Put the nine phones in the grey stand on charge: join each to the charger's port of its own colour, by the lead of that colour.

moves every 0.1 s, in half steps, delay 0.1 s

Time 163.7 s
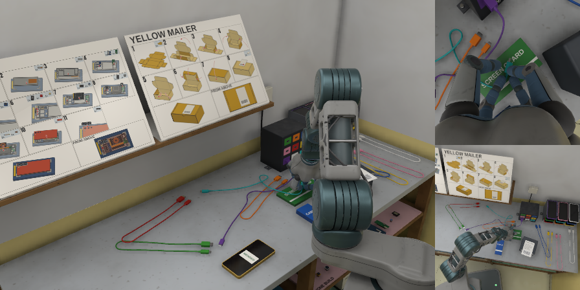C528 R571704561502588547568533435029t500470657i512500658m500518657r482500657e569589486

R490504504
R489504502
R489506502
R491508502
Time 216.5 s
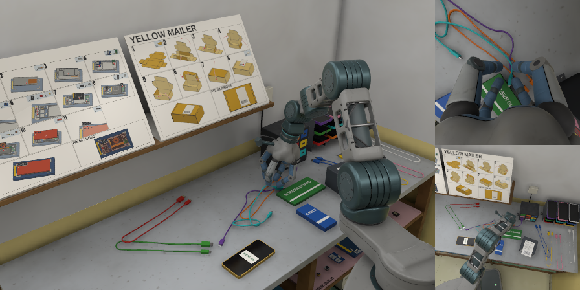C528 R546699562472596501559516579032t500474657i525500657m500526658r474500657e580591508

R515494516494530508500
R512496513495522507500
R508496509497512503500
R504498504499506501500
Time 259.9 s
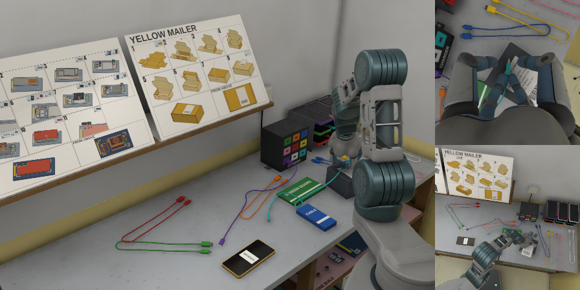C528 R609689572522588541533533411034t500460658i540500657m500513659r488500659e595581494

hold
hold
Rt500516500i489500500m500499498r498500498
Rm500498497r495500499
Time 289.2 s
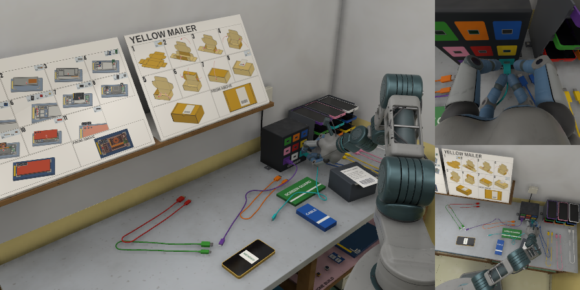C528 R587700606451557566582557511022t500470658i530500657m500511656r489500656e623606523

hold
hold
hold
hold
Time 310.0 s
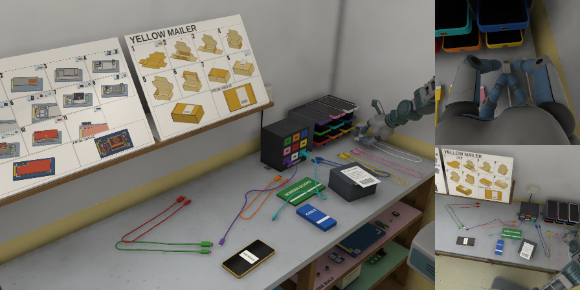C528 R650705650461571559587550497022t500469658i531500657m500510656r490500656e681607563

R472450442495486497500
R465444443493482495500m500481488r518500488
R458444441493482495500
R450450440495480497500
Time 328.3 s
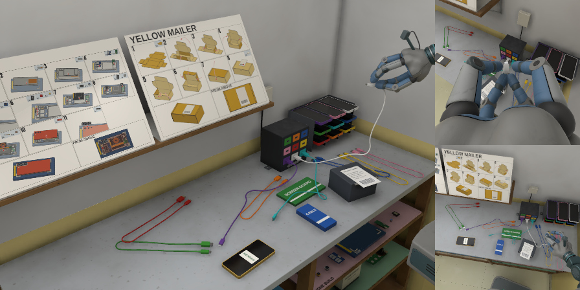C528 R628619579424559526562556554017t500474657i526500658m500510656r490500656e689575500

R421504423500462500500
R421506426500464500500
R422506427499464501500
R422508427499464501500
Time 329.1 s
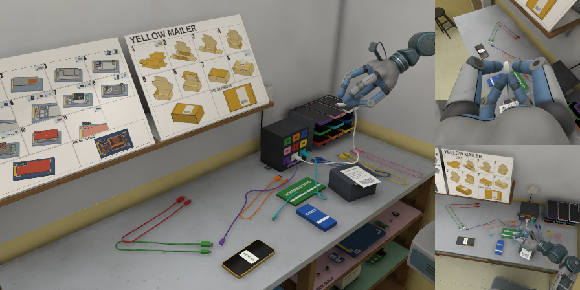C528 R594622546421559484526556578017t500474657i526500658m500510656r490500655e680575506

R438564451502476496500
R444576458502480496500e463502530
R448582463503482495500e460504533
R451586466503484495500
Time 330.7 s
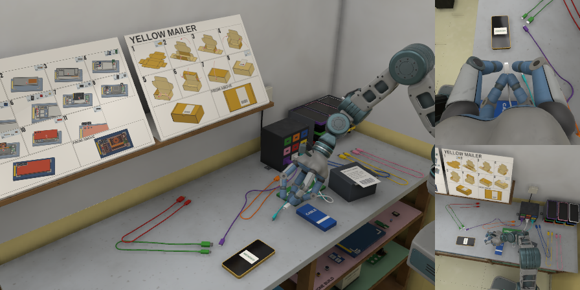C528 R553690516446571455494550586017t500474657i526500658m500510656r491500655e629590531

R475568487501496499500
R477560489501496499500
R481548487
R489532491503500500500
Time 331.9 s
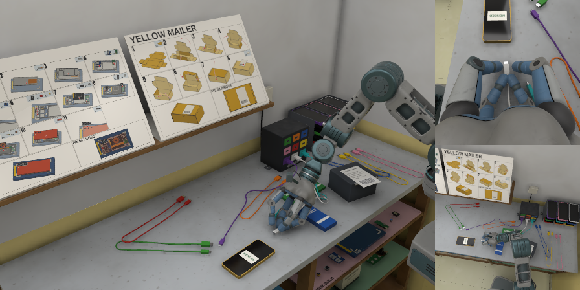C528 R546709512448572455491548587019t500474657i526500658m500512654r488500654e614602534

Rm500523504r477500504
Rm500520505r479500505
Rm500519506r480500506
R504510502m500519506r481500506
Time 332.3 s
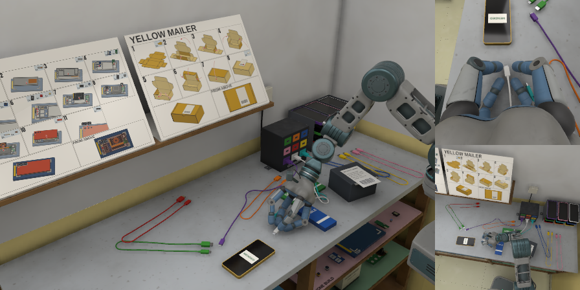C528 R546708512447572454491548587030t500474657i526500658m500523653r477500653e614602534

R504508502m500519507r481500507
R504506502r481500507
R504504502m500518507r481500507
R504494502
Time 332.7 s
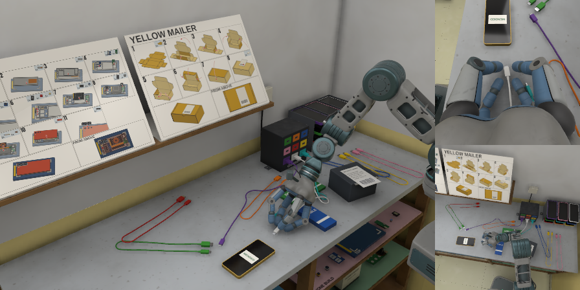C528 R546707512447572454491548587033t500474657i526500658m500527656r474500655e614601534

R507478505m500516506r483500506
R511466509m500512504r487500505
R515464514m500503501r495500502
R515474511m500489498r511500498
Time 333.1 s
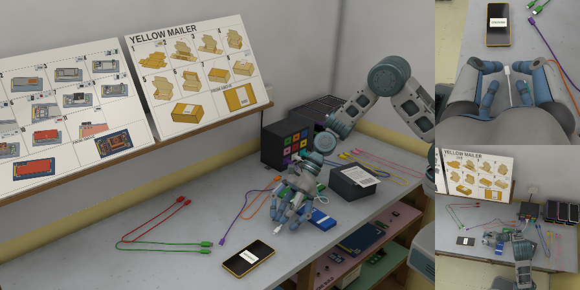C528 R548702513448572455491548587048t500474657i526500658m500541662r458500662e617598533

R508488506m500485496r516500496
hold
Rr508500497
Rm500497499
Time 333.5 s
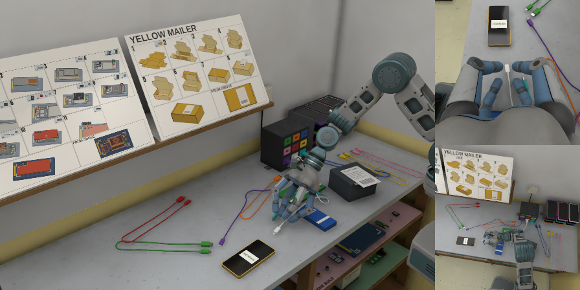C528 R549699514448572455491548587034t500474657i526500658m500528658r472500659e620596532

R505486503r502500499
R515458511
R526434523500502500500
R536420532500506500500
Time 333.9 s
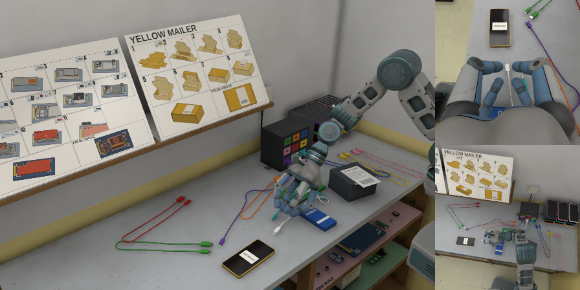C528 R551693516448572455491548587033t500474657i526500658m500526658r474500657e623593532

R546418542499514499500
R555424553499522499500
R563436562500528500500e593466484
R568452568499532501500e590474484
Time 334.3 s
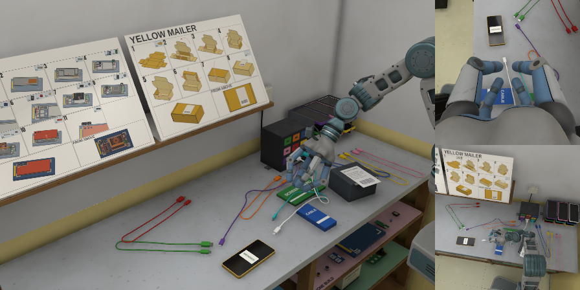C528 R561677526443572462503548587033t500474657i526500658m500526658r474500657e639584528

R575470573499534501500e580480485
R575488575499536499500e570486489
R576498577499536499500
R577500578500538500500
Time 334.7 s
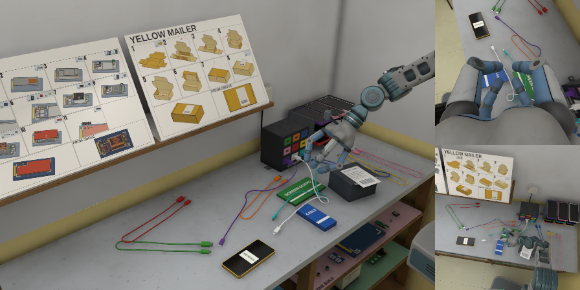C528 R577671542435572477525549583033t500474657i526500658m500526658r474500657e657579525

R577500578500538500500
R576502577500538500500
R577502578501538499500
R577500578501538499500
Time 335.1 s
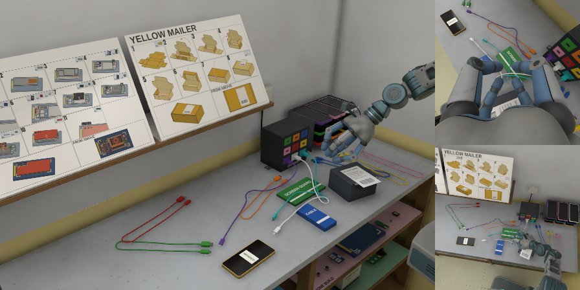C528 R593671559430572496547549573033t500474657i526500658m500526658r474500657e669577523

R576500577499536499500
R576502577499536499500
R577502578500538500500
R576500577500538500500
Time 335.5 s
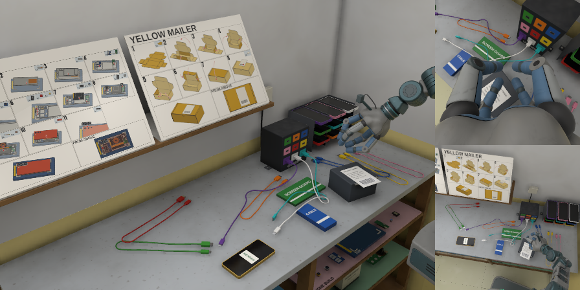C528 R610671576432572515565549557033t500474657i526500658m500526658r474500657e676577522

R576500577500538500500
R575504578501538499500
R573516577501538499500
R569530572500536500500
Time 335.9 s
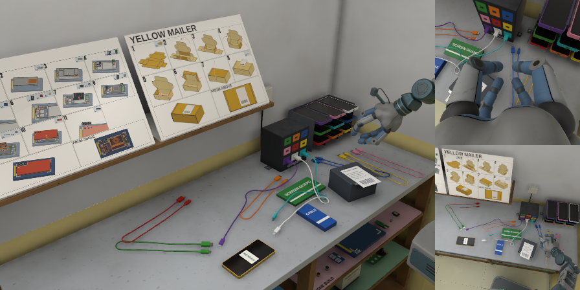C528 R627672593439572533579549537033t500474657i526500658m500526658r474500657e681577523

R564550566500532500500
R557566559501528499500
R549578550501526499500
R544586544501524499500
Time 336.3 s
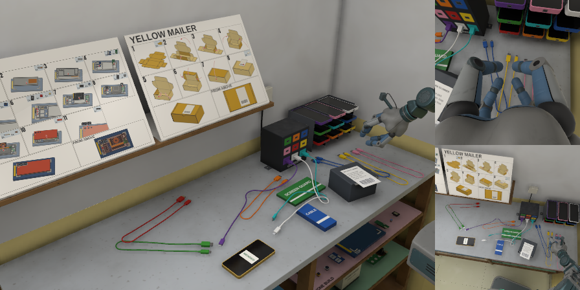C528 R640684608448572546585549518033t500474657i526500658m500526658r474500657e683581533

R536578538501520499500
R528560529501514499500
R517540517500510500500
R508522509
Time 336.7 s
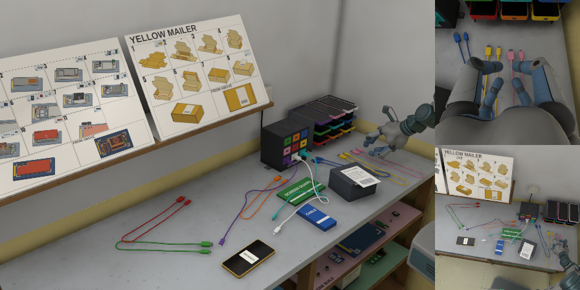C528 R648699615455572552587549507033t500474657i526500658m500526658r474500657e684589547

R502510506
hold
hold
hold
R485512519500498500500t500505500i494500500m500494500r505500500
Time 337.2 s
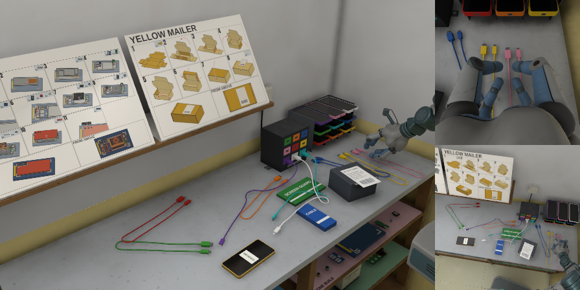C528 R649701616456572553587549506033t500474657i526500658m500526658r474500657e685591549

R472520535501494499500
R479516527t500505500i494500500m500494500r505500500
R492504509t500505500i495500500m500494500r505500500
Rt500504498i493500497m500494497r505500498
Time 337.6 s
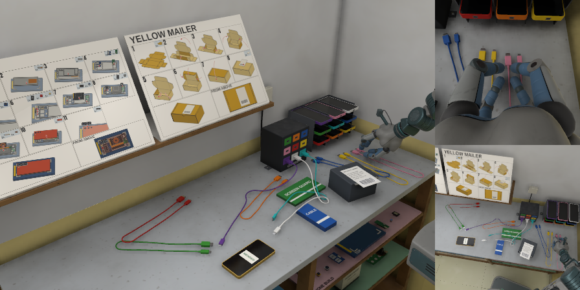C528 R645704621454572552587549508023t500479658i521500658m500521658r478500657e682595554

R498502504t500514493i477500488m500478488r521500489
R489512518500498500500t500505498i492500496m500492496r507500497
R478522530500496500500t500510495i484500491m500483491r516500491
R480526526t500510495i483500490m500483490r516500491
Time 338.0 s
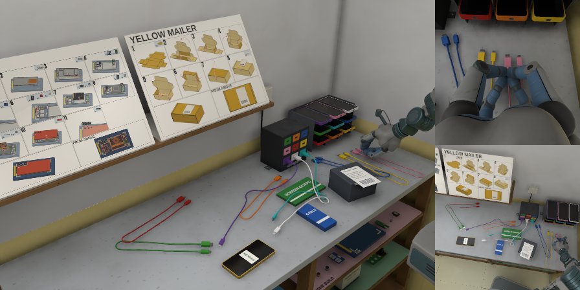C528 R644704623454572552587549509004t500488654i510500654m500511654r489500653e682596555

R486522515500498500500t500494503i507500504m500507504r493500504
R494514508t500494504i508500504r493500505
R494510508i508500503r493500504
R496508504t500498501
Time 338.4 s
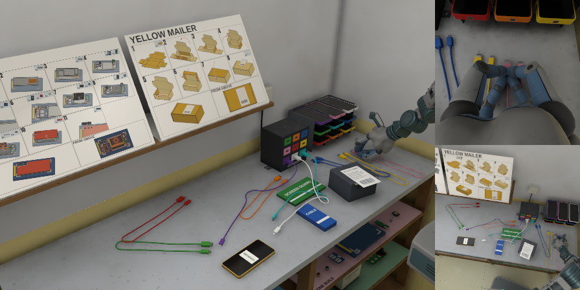C528 R641709627453572551587549511010t500484657i515500657m500512655r488500655e680601559

Rm500507503r493500503
R499508501500500500500i500500501
Rm500508504r492500504
Ri499500500m500509504r491500504
Rm500510505r490500505
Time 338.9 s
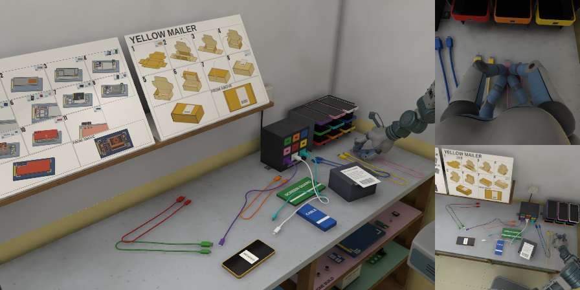C528 R640709627453572551587549511011t500483657i517500658m500512655r488500655e680601559

Rm500511505r489500505
R499506501m500512505r488500505
R499506501m500513505r487500505
Rm500513505r487500505
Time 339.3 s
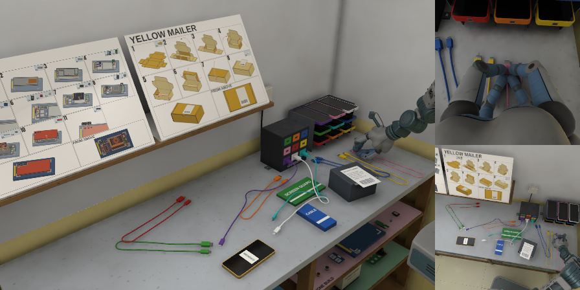C528 R640708627453572551587549511012t500483657i517500657m500514656r486500656e680601559

Rm500513505r487500505
Rm500513505r487500505
Rr487500506
Rm500514506r486500506
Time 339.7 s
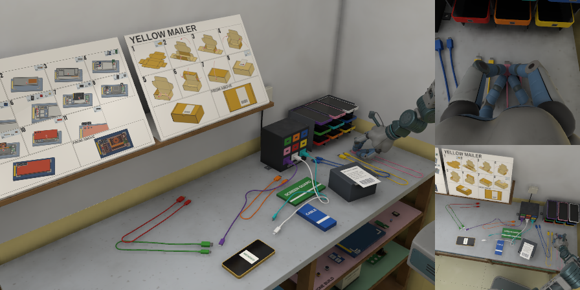C528 R640708628453572552587549511013t500483657i517500657m500515656r485500656e680601559

hold
R499510499
R499510499r486500505
R499508499m500513505
Rm500513505
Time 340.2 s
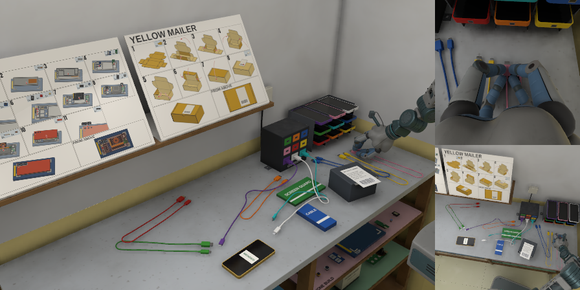C528 R640708628453571552586549511015t500483657i517500657m500517658r483500658e679601559

Rm500513504
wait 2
Rt500487500i509500499m500486495r514500495
hold
Ri510500500r513500496
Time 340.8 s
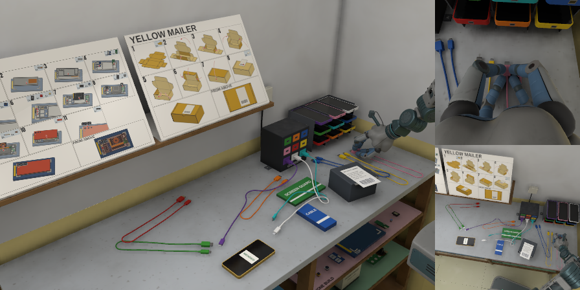C528 R640708628453572552587549511018t500481657i518500657m500517658r483500658e679600559

Ri509500501
Ri506500501m500492497r508500497
Rm500491496
Rr509500496
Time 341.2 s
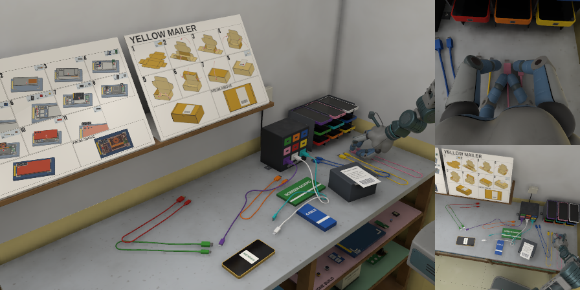C528 R640709627453572551587549511022t500470657i529500657m500511657r489500657e679601559

Rm500490496
Rr510500496
Rr509500497
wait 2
R494484500
R490462498
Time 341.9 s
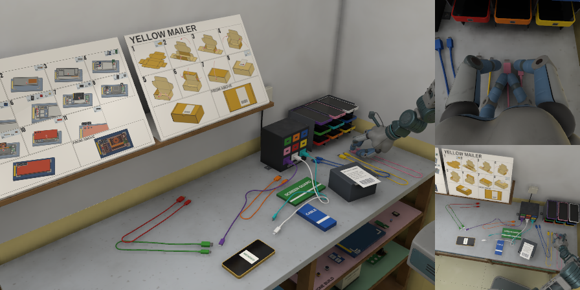C528 R640708627453572551587549511022t500470657i530500658m500511658r490500658e679601559

R478444490500496500500m500490495
R468434482499494499500m500489495r511500495
R456432475499492499500
R449432470499490499500m500488495r512500495e483460451
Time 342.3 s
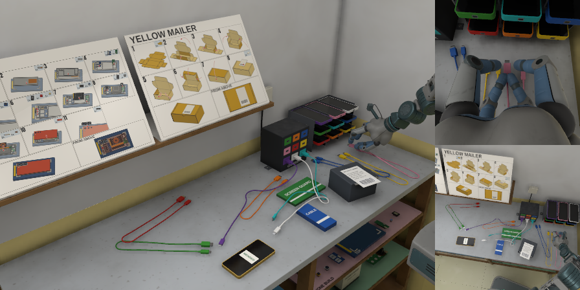C528 R635696625452573550587548513021t500470657i530500658m500510658r490500658e675591550

R444440464499488499500
R440450459499490499500r513500494
R432462453497490500500
R429468450497490500500
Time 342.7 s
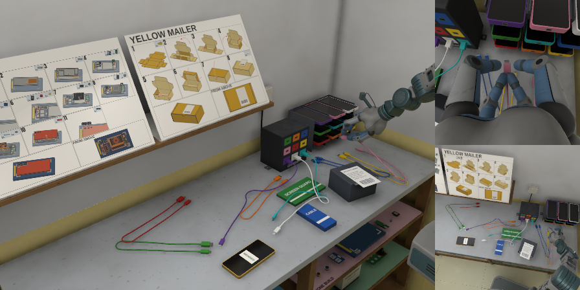C528 R624685618450573546586548518021t500470657i530500658m500510659r490500659e672585542

R431474449500492500500
R430476448
R427482447500498500500
R427490447500500500500
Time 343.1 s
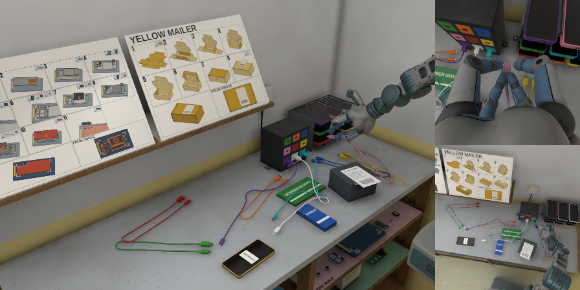C528 R609679607447574543585548523021t500470657i530500658m500510659r490500659e665581533

R427498447500506500500
R424504447500510500500
R424508447500512500500
R427514450500514500500
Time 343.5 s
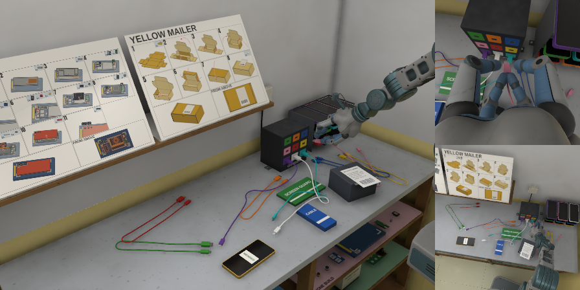C528 R593678596449573544586548520021t500470657i530500658m500510659r490500659e655579525

R429522456500518500500
R433530463500520500500
R447532480501516499500
R465528494501510499500
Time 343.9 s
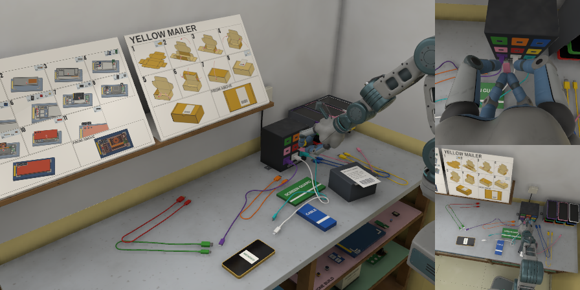C528 R578683586454574550587548509021t500470657i530500658m500509659r490500659e639579520

R481520503
R491512505500502500500
R497506503
R499502501
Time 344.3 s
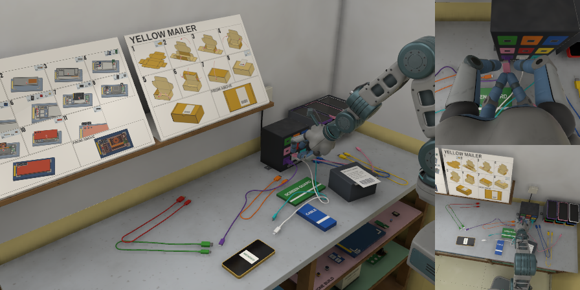C528 R573687586457574552588548505020t500470657i530500658m500509659r490500659e631582521

hold
hold
hold
hold
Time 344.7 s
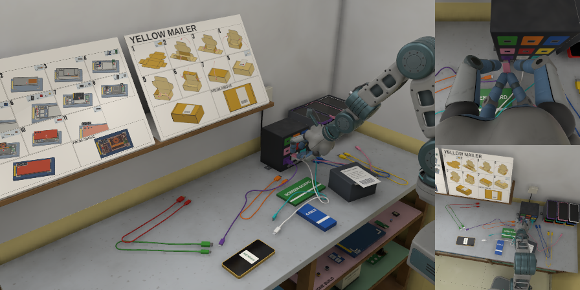C528 R573688586457574553588548505020t500470657i530500658m500509659r490500659e631582521

hold
hold
hold
hold
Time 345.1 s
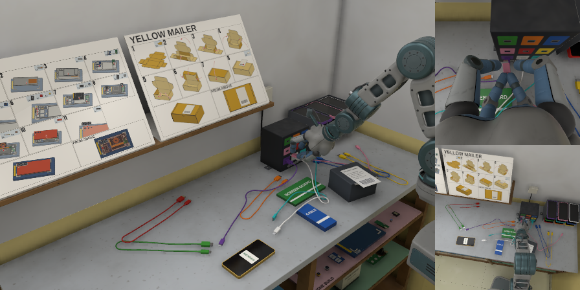C528 R573688586457574553588548505020t500470657i530500658m500509659r490500659e631582521

hold
hold
hold
hold
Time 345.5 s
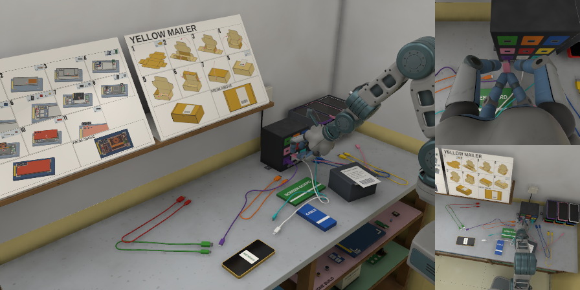C528 R573688586457574553588548505020t500470657i530500658m500509659r490500659e631582521

hold
hold
hold
hold
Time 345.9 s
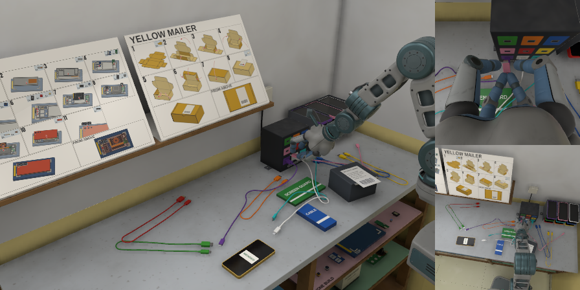C528 R573688586457574553588548505020t500470657i530500658m500509659r490500659e631582521

hold
hold
hold
R497500503503506503500
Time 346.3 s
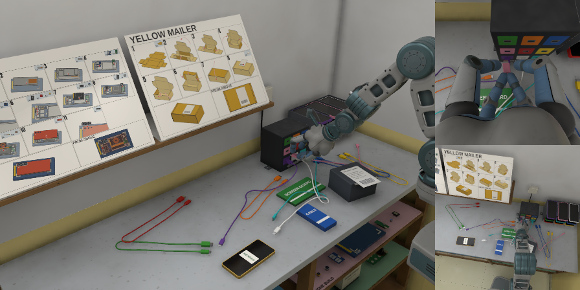C528 R573688586457574553588548505020t500470657i530500658m500509659r490500659e631582521

R494502505507512507500
R493504507509514508500
R491502508509514508500
R490500509507508505500
